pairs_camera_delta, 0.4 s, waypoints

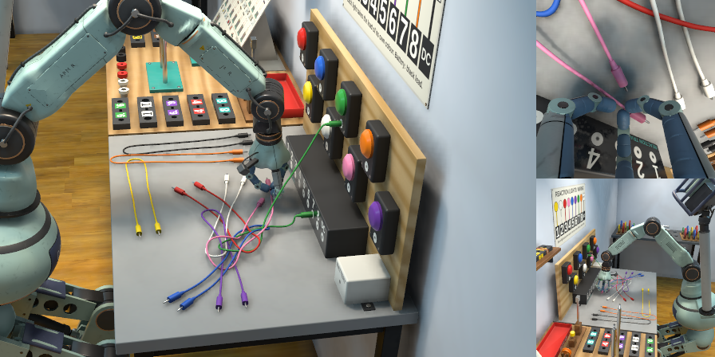R 6 25 1828, 3 77 64, -33 -59 73, 10, tips 0 -23 133, 9 3 138, -7 0 136. Base. Camera 988, 4 -86 -52

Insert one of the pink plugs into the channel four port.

position x=-13 y=-37 z=+16 rotation rx=-1.4 ry=+15.4 rz=+16.2 grip=-10 thumb thumb_x=+0 thumb_y=+0 thumb_z=+0 index index_x=-9 index_y=-3 index_z=-4 middle middle_x=+14 middle_y=+0 middle_z=-9 | base forward=+0 left=+0 turn_left=+0.0
